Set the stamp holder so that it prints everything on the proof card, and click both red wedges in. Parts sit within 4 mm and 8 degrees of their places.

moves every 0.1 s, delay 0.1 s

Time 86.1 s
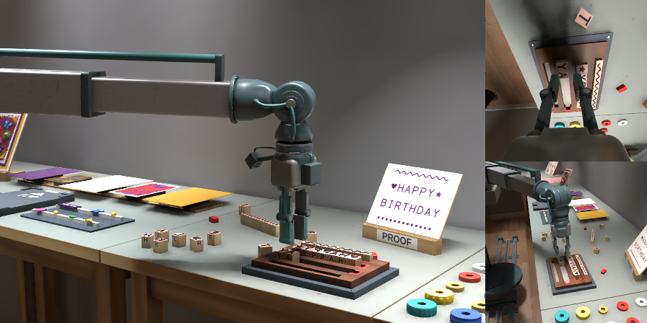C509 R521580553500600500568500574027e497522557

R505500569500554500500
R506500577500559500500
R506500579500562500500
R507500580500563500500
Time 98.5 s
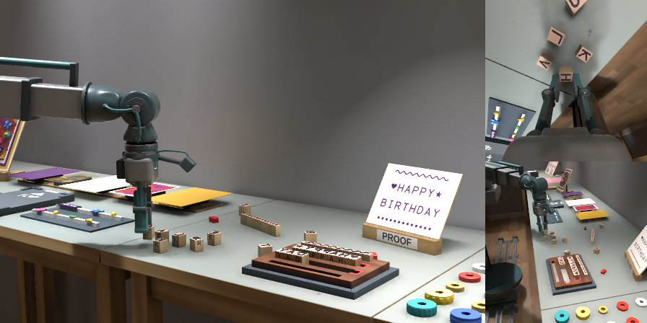C509 R450584591500600500492500400021e425527592

R527478484500476500500
R543488474500461500500
R555495466500449500500
R564499461500441500500
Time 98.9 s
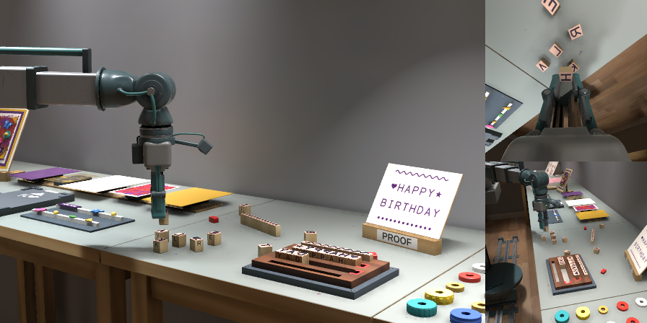C509 R461577585500600500525500403021e433520588

R568500459500437500500
R569500458499436500500
R569500457499435499500
R569500458500435499500
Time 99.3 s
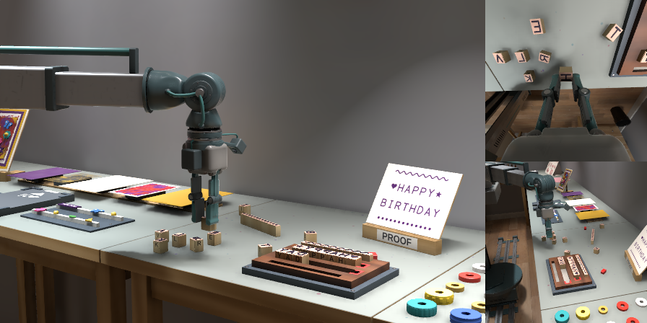C509 R485577570499600500585501447021e457519575

R568500458500435499500
R569500458500435500500
R568500458500436500500
R563501461500440500500
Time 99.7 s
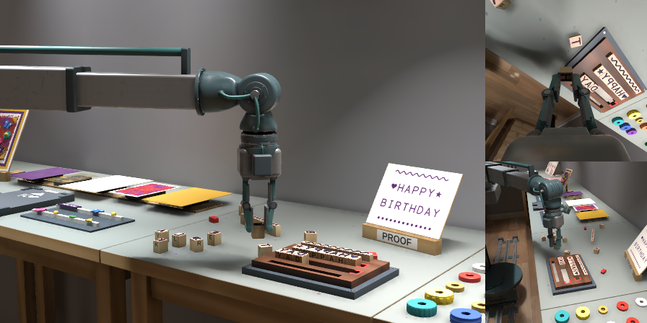C509 R509577556499600500597500523021e482520562

R555502466500447499500
R540506475500460499500
R527509483500474499500
R514512492500486499500
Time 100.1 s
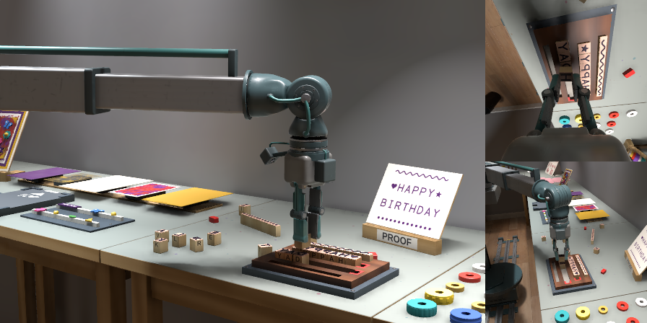C509 R528578544499600500567500574021e503520550

R506511497
R501509500
hold
hold
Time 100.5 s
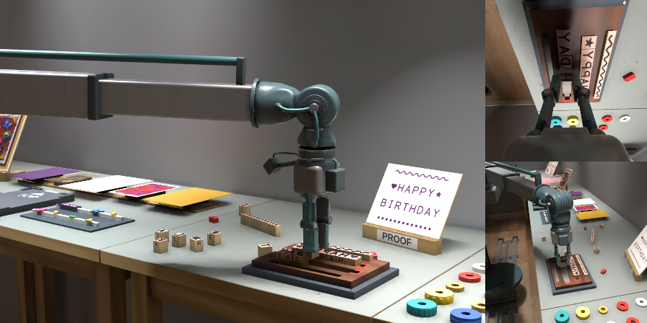C509 R530582543500600500561500579021e506524548

R500501500
hold
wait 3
R499502501
R498504501
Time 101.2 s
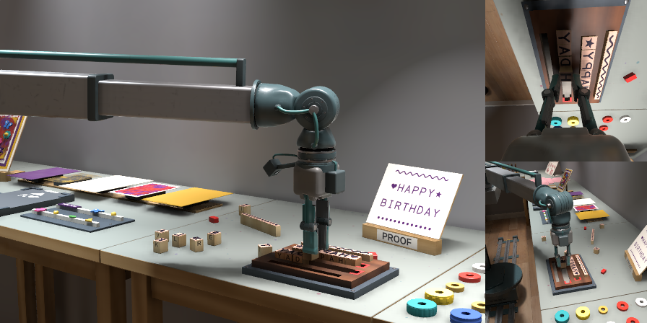C509 R530582543500600500561500579021e506524548

R499506501
R499506500
R500506500
R500507500
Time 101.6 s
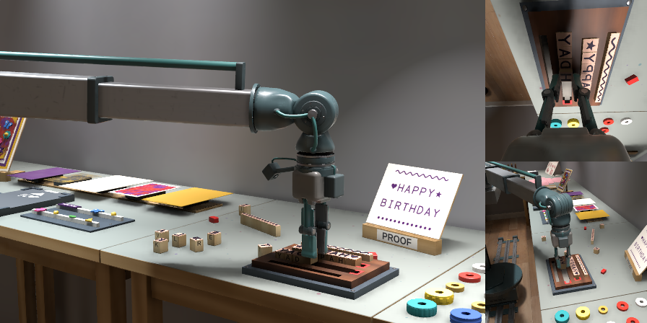C509 R530584543500600500561500579021e505526548

R500507500
R500507500500500500510
R500504500500500500505
hold
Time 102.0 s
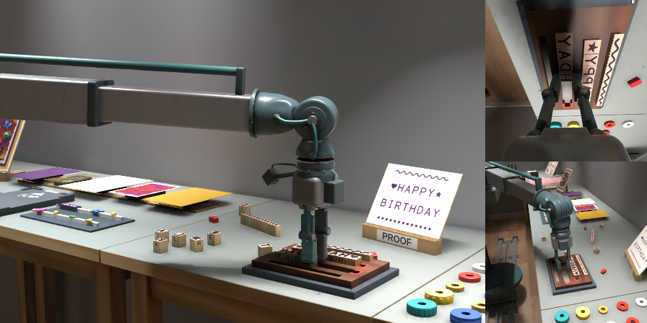C509 R530586543500600500561500579021e505528548

hold
hold
hold
R500493500
R499486501
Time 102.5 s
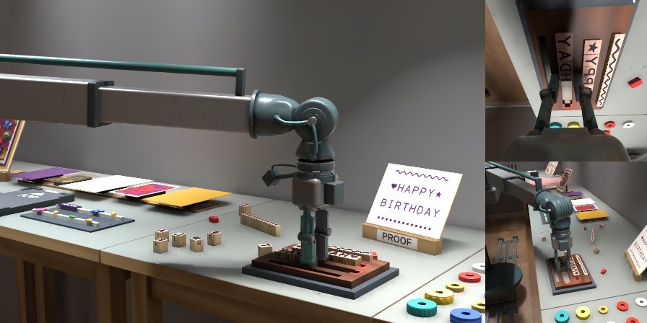C509 R530587543500600500561500579026e505528548

R498480503500502500500
R495480507500504500507
R488487517500510500500
R480494528500516500500
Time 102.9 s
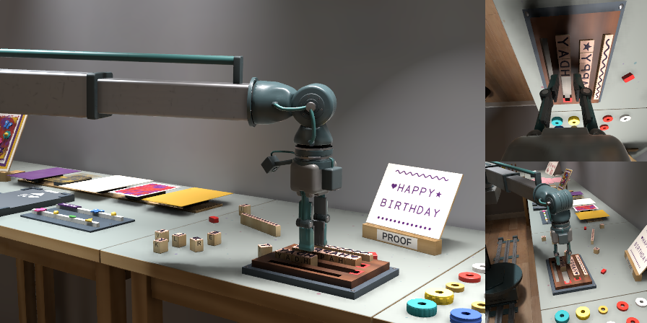C509 R529580545500600500563500577026e505523549

R471499541500524500500
R466500548500529500500
R464501550500530501500
R468501545500527501500
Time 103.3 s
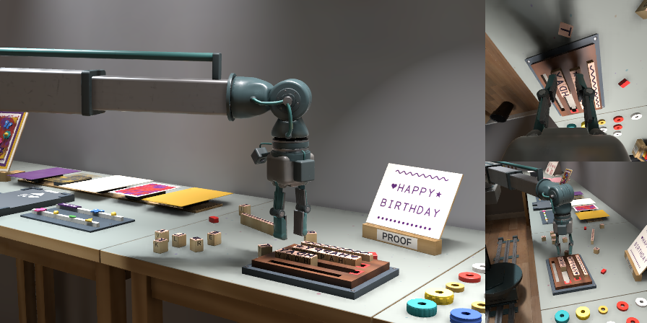C509 R519579559501600500583499556033e495522561

R476504534500521501500
R484507522500514500500
R492509512500507500500
R497508505500503500500
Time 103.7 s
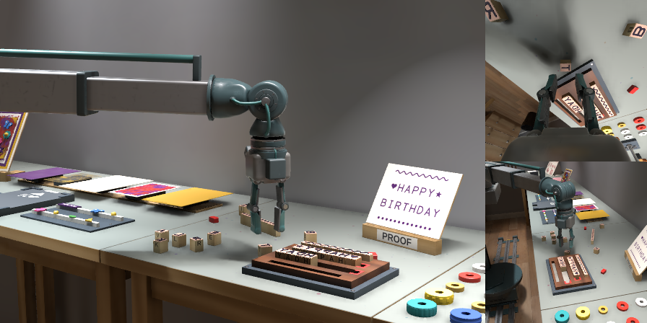C509 R510581570500600500594500534033e486523573

R499506501
hold
hold
hold
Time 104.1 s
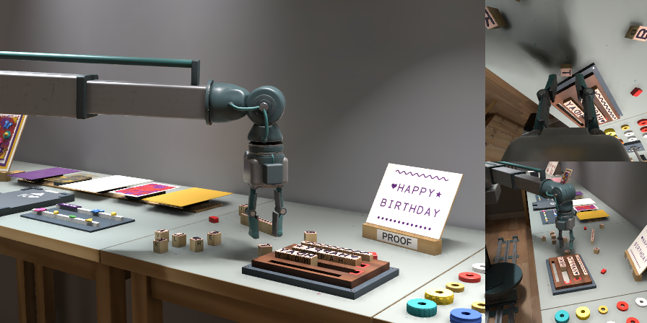C509 R510583571500600500594500533033e485525574

R501506500500499500500
R501512500500498500500
R500517500
R500516500
R500512500
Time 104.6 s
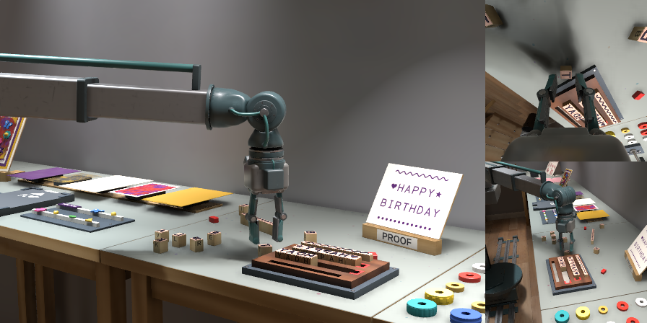C509 R510586571500600500594500534033e485528574

R500508500500500500481
hold
hold
hold
